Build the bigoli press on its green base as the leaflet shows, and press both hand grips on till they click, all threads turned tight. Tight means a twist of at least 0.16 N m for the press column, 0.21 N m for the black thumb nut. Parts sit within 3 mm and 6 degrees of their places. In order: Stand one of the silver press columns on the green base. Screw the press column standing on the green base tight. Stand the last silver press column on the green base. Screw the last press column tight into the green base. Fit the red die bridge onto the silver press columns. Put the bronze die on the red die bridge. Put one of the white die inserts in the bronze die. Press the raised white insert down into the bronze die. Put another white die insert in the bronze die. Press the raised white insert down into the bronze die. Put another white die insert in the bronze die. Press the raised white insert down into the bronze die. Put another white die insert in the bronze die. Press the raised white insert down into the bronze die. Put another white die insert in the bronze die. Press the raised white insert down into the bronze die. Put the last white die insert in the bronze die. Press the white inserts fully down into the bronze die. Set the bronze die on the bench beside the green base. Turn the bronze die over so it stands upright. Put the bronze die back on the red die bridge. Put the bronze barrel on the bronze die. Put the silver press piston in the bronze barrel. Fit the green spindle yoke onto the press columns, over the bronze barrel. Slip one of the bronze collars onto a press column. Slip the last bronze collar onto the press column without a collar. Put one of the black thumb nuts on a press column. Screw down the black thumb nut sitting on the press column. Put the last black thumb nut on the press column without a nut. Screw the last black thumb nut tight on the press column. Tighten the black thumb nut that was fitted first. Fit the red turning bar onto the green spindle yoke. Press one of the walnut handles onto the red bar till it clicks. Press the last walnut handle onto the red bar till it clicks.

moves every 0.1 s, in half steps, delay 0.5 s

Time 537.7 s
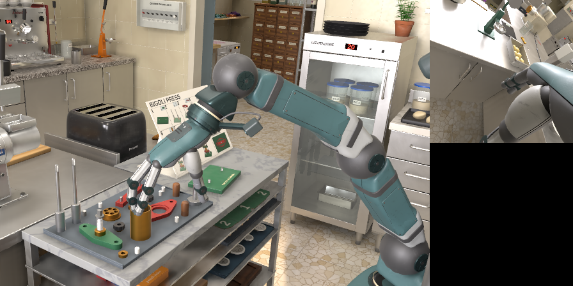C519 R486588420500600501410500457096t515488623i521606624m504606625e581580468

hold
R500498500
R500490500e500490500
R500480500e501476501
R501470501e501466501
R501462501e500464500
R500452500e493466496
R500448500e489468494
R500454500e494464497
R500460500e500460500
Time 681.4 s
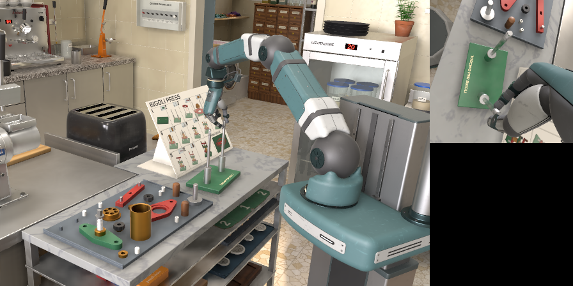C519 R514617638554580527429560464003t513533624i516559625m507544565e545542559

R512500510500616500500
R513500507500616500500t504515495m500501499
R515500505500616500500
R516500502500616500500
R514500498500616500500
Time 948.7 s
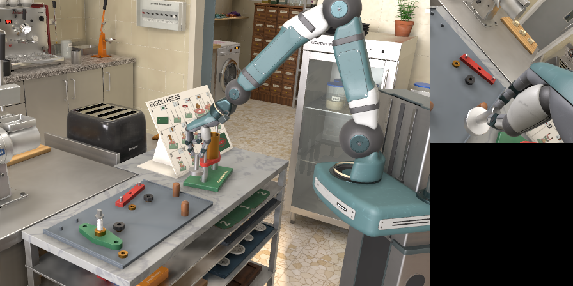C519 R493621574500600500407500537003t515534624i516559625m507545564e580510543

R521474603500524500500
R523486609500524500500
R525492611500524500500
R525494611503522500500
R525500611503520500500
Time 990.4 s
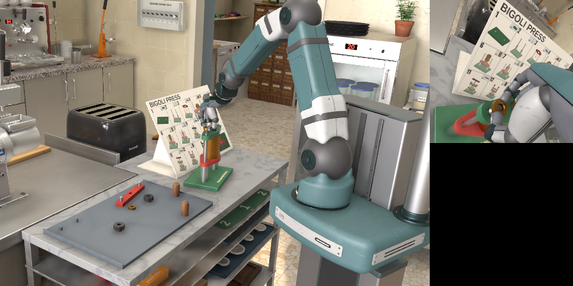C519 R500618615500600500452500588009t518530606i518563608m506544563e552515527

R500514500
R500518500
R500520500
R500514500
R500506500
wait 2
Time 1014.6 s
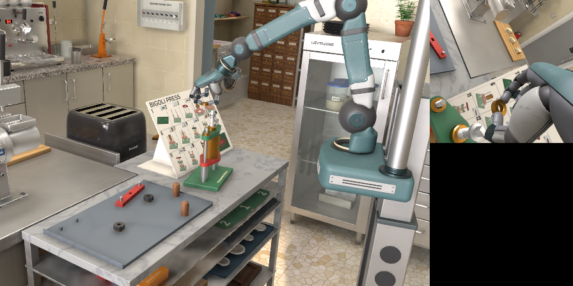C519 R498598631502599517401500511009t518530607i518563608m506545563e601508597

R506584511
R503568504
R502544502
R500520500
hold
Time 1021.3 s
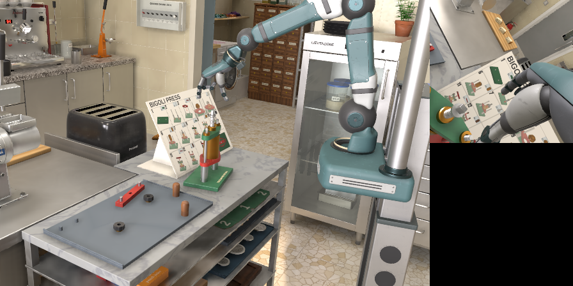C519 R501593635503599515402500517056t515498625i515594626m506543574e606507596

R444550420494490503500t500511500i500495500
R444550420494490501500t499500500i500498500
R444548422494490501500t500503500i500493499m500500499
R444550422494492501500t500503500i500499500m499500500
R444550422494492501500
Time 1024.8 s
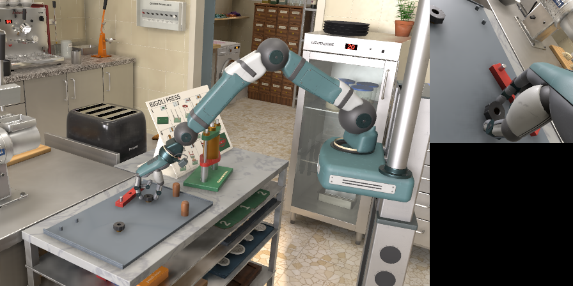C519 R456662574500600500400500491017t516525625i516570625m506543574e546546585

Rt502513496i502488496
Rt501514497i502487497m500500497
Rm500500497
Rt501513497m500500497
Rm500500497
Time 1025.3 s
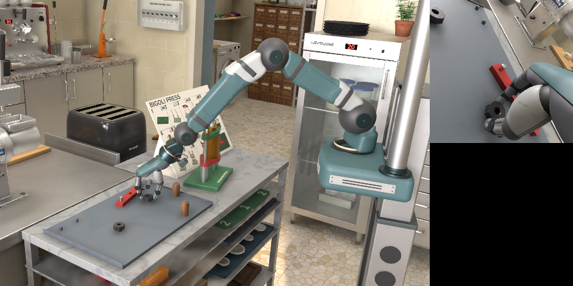C519 R456662574500600500400500491013t515527624i515567625m506543573e546546585

hold
R500498500m500500497
R502484500
R507468503
R519456517500504500500m500501498
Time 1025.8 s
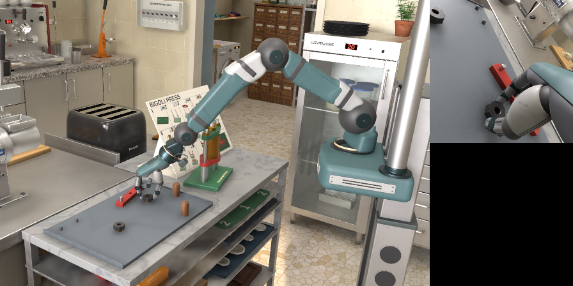C519 R456662574500600500400500491012t515528624i516567626m507543568e546546585

R532448533500506500500
R546440545500508500500
R553432550500508500500
R556428553500510498500
R558428555500510498500
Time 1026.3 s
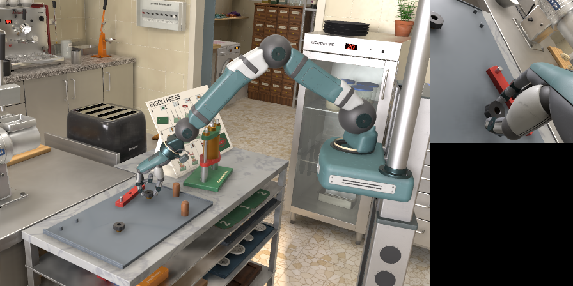C519 R457657574500600500400500492012t515528624i516567626m507543565e547544585

R556428555500510500500
R556428555500510498500
R556428555500512498500
R556428555500512498500
R556428555502512498500
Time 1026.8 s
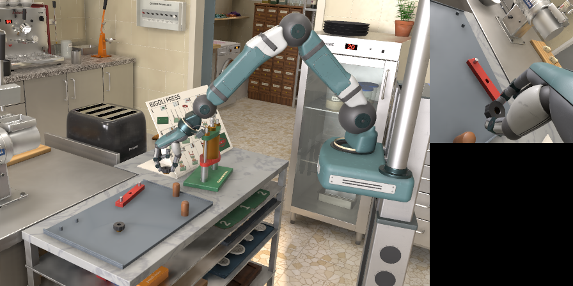C519 R470640587500600500400500500012t515528624i516567626m507544563e561528591

R556428555502512498500
R554432554500512498500
R549440548500512500500
R537462540500510500500
R525486530500506498500
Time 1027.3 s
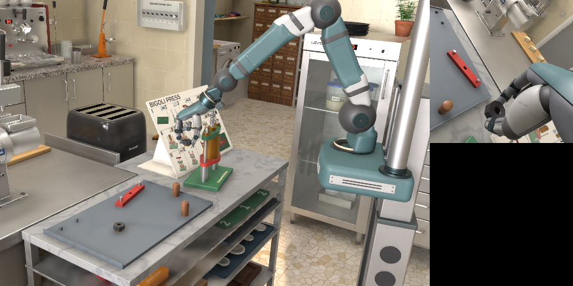C519 R485620601500600500401500511012t515528624i516567626m507544563e582514595

R513508518
R505522507
R501518504500500500500
hold
hold
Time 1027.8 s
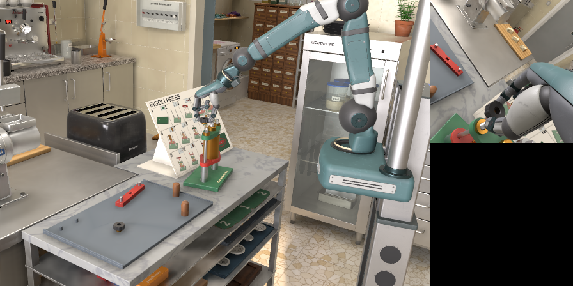C519 R498606613499600500402499521012t515528624i516567626m507544563e601508595

hold
R502506500
R504512501
R502514502
R500514500
R500514500
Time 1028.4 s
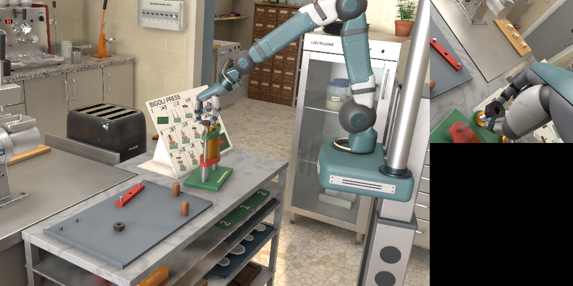C519 R499609614500600500402500522012t515528624i516567626m507544563e600508595

R500514500
R500510500
hold
hold
Rt501507498i500493498
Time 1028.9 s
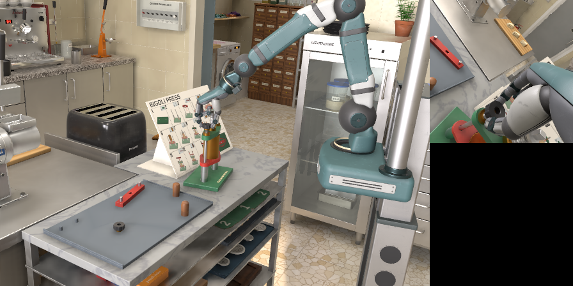C519 R499612614500600500402500522012t515528624i516567626m507544563e599508596

Rt500501500i500500501
Rt500498500i500502500
Rt500496500i501504500
Rt500494500i500505499m500499503
Ri500505500m500500506
Ri499502500m500500506
Rt500499500m500500506
Ri500499500m500500505
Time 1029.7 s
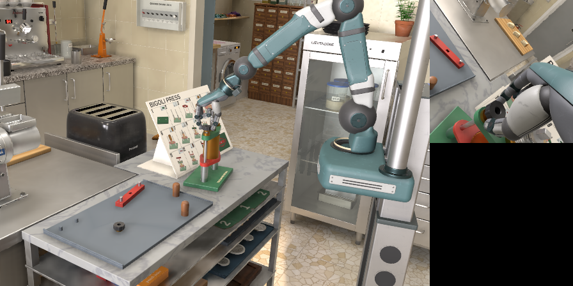C519 R499614614500600500402500522015t515526625i515568626m507544563e598509596

hold
hold
R511496506500502500500m500500501
R522494512500504500500
R524496512500504500500
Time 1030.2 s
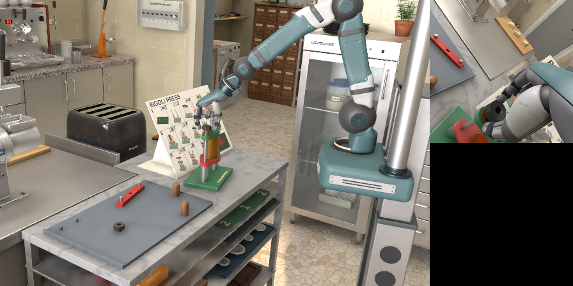C519 R499614614500600500402500522022t515521624i515573626m507544571e598509596

R523500506
R521500503500502500500
R522500500i500494499
R524500496i501492499
R521500490i501491499
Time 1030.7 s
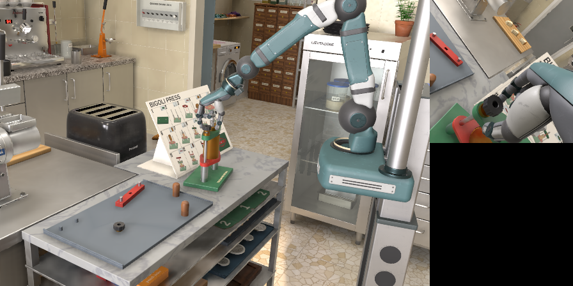C519 R502613616500600500403500524023t515521624i515574626m507544574e600508596

R516500485500498498500t500501500i502490499
R511500482500496500500i501495499
R504500479500494500500
R500500476
R494500477500494500500i501501501
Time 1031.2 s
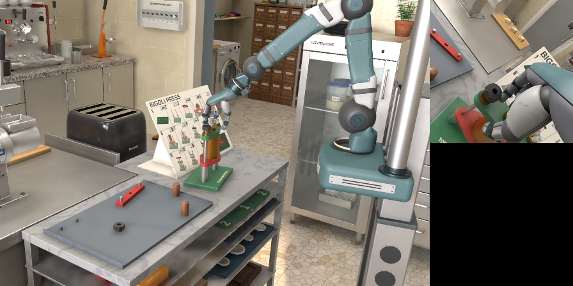C519 R508613616499600500403499525024t515521624i514577626m507544574e604507595

R490502479500494500500i501503501
R485502484i501505502
R482502487500496500500i500506502
R478502492i500508502
R477502498i499509501
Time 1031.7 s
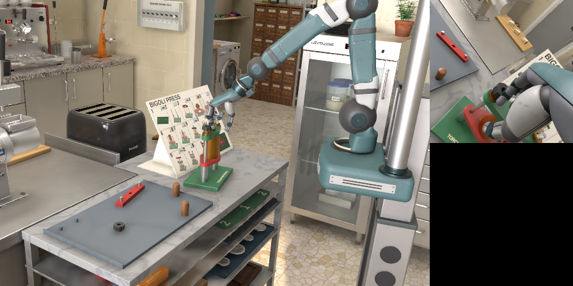C519 R510613612500600500403500522019t515521624i515567624m507544574e607507594

R476502504i498511501
R477502510i498512501
R482500515500502500500
R487500520500504500500i497508500
R494500523500504500500
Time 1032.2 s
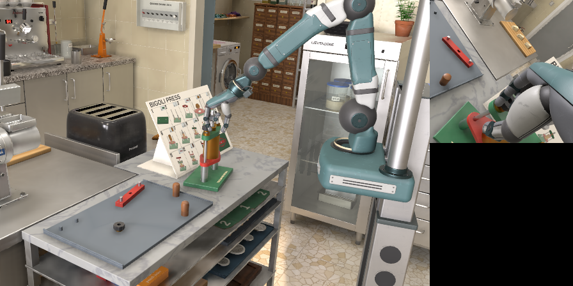C519 R506613609500600500402500519018t515522624i517566625m507544574e605507594

R498500523500506500500i498501499
R503500520i499498499
R509500517500504500500i500496499
R513500516500504500500i501495500
R516500511500504500500i501494500
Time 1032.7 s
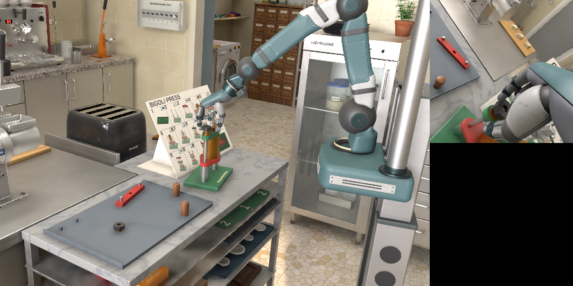C519 R502613611500600500402500520024t515522624i515579626m507544574e601508595

R519500507i501493500
R521500503i501492500
R520500497i502491500
R519500491i502490499
R518500485i502489499
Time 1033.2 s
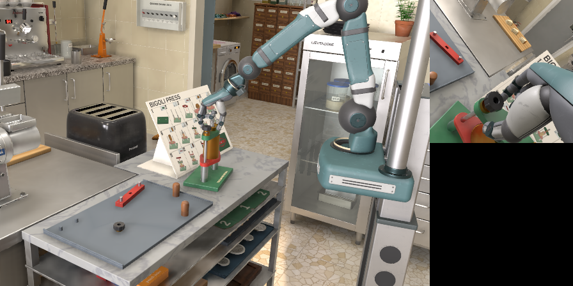C519 R504613616500600500403500524024t515522624i514578625m507544574e601508596

R513500480500496500500i502492499
R506500479500494500500i502496500
R500500478500494500500
R494500479500494500500i501503500
R491502481i500505500
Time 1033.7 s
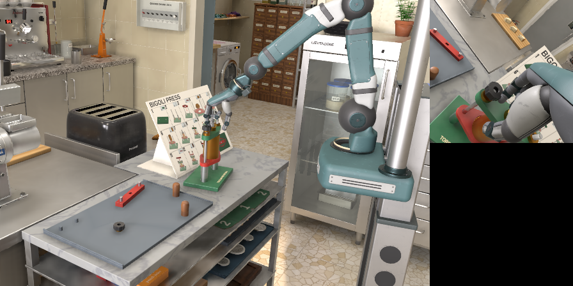C519 R508613616500600500403500525021t515522624i514573625m507544574e605507595

R485502484500496498500i500506501
R482500487500496498500i499508501
R478502492i499509502
R477502498i499510501
R479502506i498511502
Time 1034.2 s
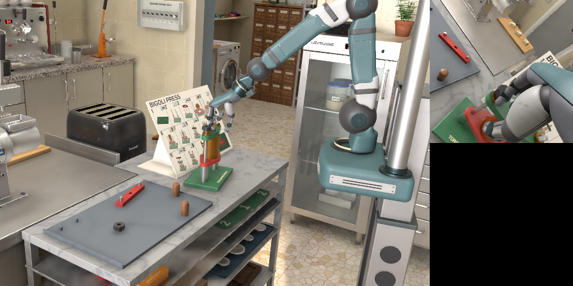C519 R509613611500600500402500521018t515522625i516565624m507544574e607507594

R480502512i498512501
R482500515i497510501
R487500520500504502500i497509500
R494500523500506502500
R497500521i499500500
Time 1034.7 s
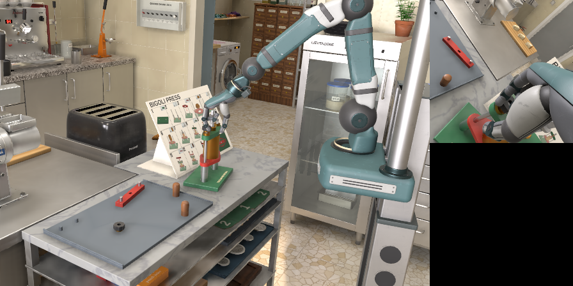C519 R505613608500600500402500519019t515522624i517567625m507544574e604507594

R500500512500502500500i500497500
Ri501494500
Ri501494500
Ri501494500
R502500502i501493499
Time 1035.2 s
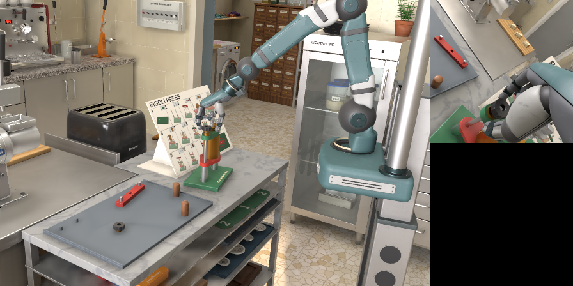C519 R502613612500600500402500521025t515522624i514580626m507544574e600508595

R505500507500502500500i501493499
R509500515500504500500i501492499
R515500516500504500500i501492499
R518500511500504500500i500491499
R521500506
R524500500i501490499
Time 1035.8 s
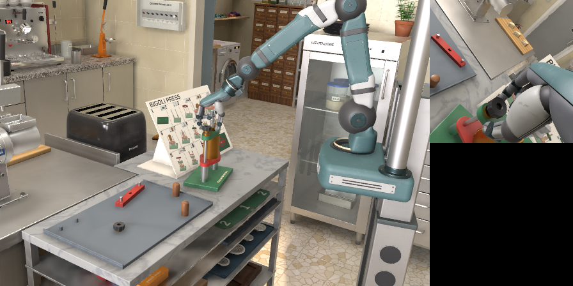C519 R502613614500600500402500522023t515522624i515576626m507544574e600508595

R523500494i502490498
R521500490i502489498
R517500483500498498500
R511500480500496498500i501497500
R505500481500496500500i501502501
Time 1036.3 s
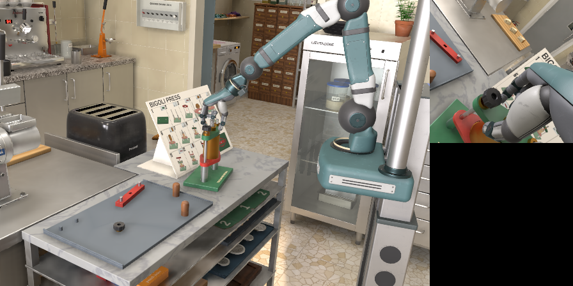C519 R505613617499600500403499525023t515521624i514575626m507544574e602508595

R501500482500496500500i500506501
R497500480500494500500i500507501
R490502479500494500500i500508501
R485502482i500508502
R480502487500496500500i499509502
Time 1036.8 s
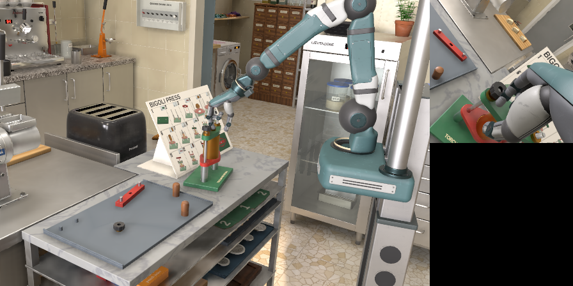C519 R510613614500600500403500524018t515522625i516565624m507544574e606507594

R479502494i499510502
R478502500i499512501
R477502506i498513501
R478502512i498513501
R483500517500502500500i497511500
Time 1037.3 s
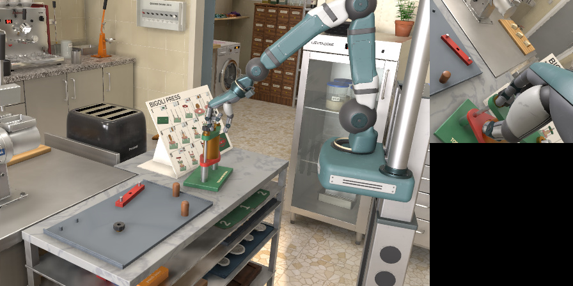C519 R508613609500600500402500520018t515522624i516567625m507544574e606507594

R487500520500504500500
R494500521500506500500i498501500
R497500519i500494500
R503500518500504500500i501492500
R507500519500504500500
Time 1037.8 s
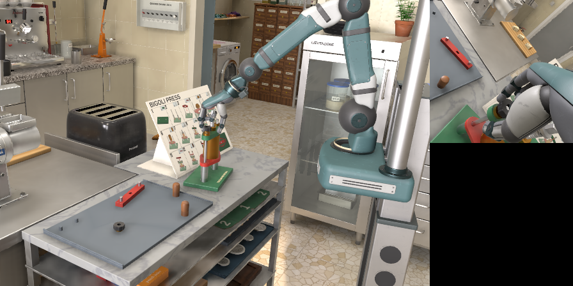C519 R503614609500600500402500519023t515522624i516577626m507544574e602508594

R513500516500504500500i501494499
R518500511500504500500i501493499
R519500507i501493499
R523500502500502500500i501492499
R522500496i501491499
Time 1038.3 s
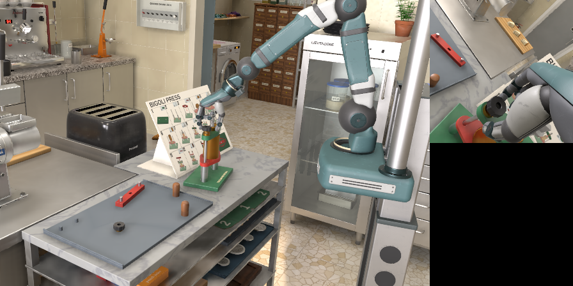C519 R502614614500600500403500523024t515522624i514577626m507544574e600508595

R521500490i501490499
R517500483500496500500i502490499
R513498480
R506500479500496498500i502497500
R500500478500494498500i501501500
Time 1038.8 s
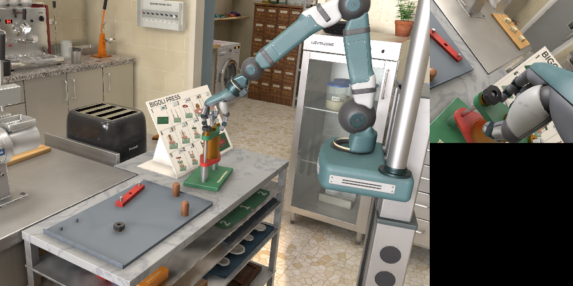C519 R506614617500600500403500525023t515522624i514576625m507544574e603508595

R495500481500494500500i500505501
R491500481500494500500i499507501
R485500484i499508501
R482502487500496500500i499509501
R479502494i499510501
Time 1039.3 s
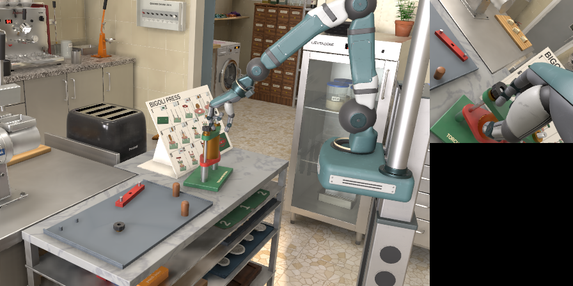C519 R510614613500600500403500523018t515522625i516565624m507544574e606507594

R478502500i499511502
R476502504i498513502
R477502510i497514502
R483502517500502500500i497511500
R487500520500504500500i498507500
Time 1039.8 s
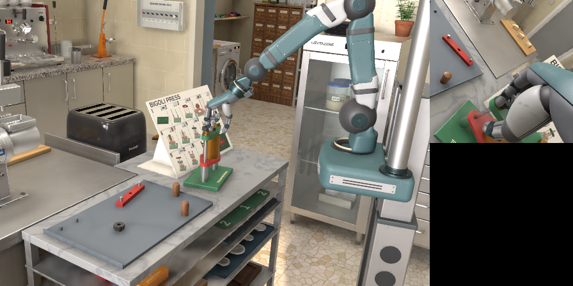C519 R507614609500600500402500519018t515522624i516566624m507544574e605507594

R494500521500506500500
R497500521i500496500
R500500512i501493499
R501500504500502500500i501493499
Ri501494500
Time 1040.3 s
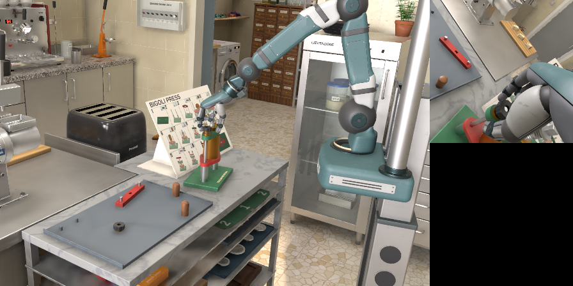C519 R502614610500600500402500519025t515522624i514579626m507544574e601508595

Ri501494500
R502500502
R505500507500502500500i501493499
R510500512
R515500514500504500500i500492499
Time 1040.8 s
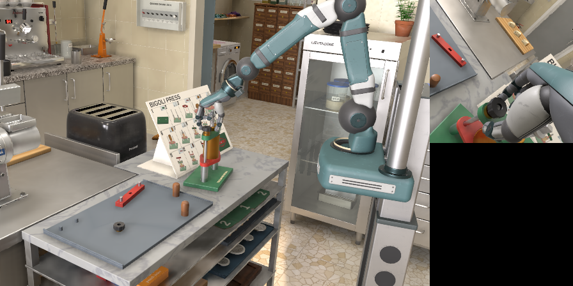C519 R501614613500600500402500522023t515522624i515576625m507544574e599508595

R520500513
R521500506500502500500i500490498
R522500500i501490498
R521500494i502489498
R521500490
R519500482i502490499
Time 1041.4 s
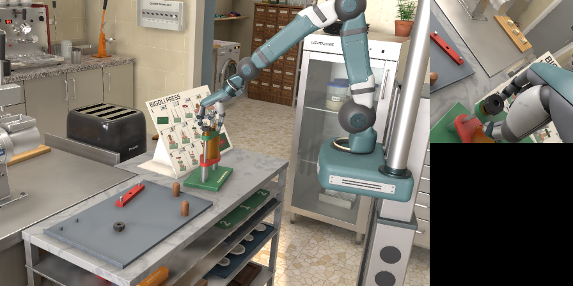C519 R503614615500600500403500524023t515522624i515576626m507544574e600508596

R512500478500496500500i502493499
R506500479500494500500i502497500
R501502480500494500500i501501501
R495500481500494500500i500504501
R491500481500494500500i500506501
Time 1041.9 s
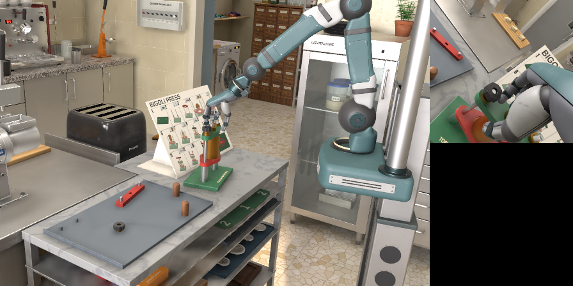C519 R508614617500600500403500525021t515522624i514571625m507544574e604507595

R487500484i499507501
R484500489500496498500i499508501
R481502493i499510502
R479502497i499510502
R478502504i498512502
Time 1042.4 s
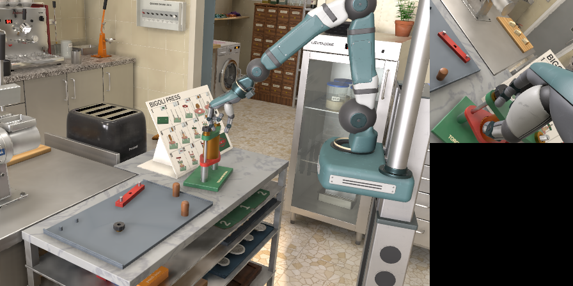C519 R509614611500600500402500521017t515522625i517564624m507544574e606507594

R478502512i498512501
R483502517500504500500
R489502520i497507500
R495500521500504502500
R499500520500506502500i499499499
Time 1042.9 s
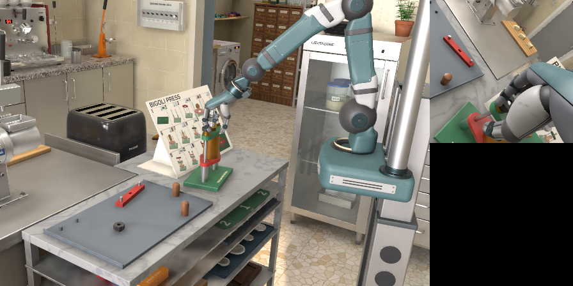C519 R506614608500600500402500518018t515522624i517567625m507544574e603508594

R503500520500506500500i500497499
R507500519i501495500
R513500516500504500500i501494500
R516500511500504500500i501494500
R519500507i501493499
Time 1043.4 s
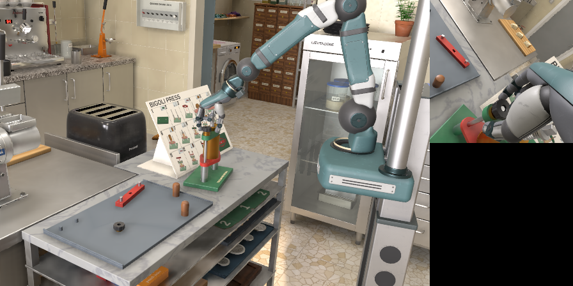C519 R502614612500600500402500520025t515522624i514579626m507544574e600508595

R521500503i501492499
R522500496i501491499
R521500490i502490499
R518500485
R513500480500496500500
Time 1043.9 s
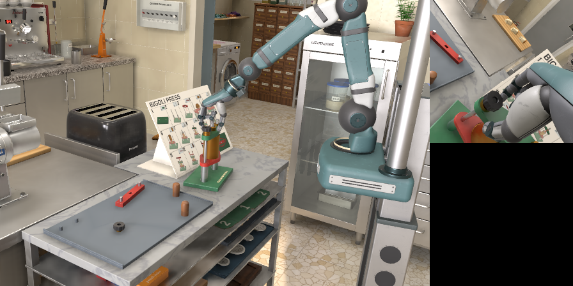C519 R504614616500600500403500524024t515522624i514577626m507544574e601508596

R506500477
R500500476500494500500i501500500
R494500479500494500500i501502501
R491500483500494500500i500505501
R492502487i500506502
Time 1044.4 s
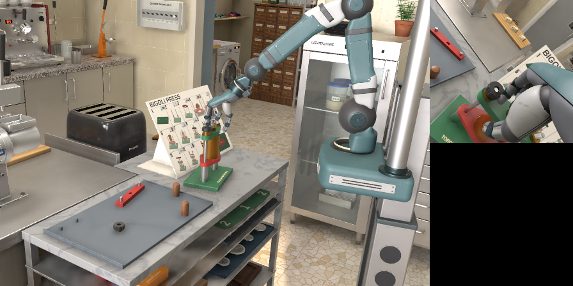C519 R509614616500600500403500525021t515522624i514571625m507544574e605507595

Ri499508501
Ri499509501
Ri499509501
R498502498i499510501
R503502495i499511501
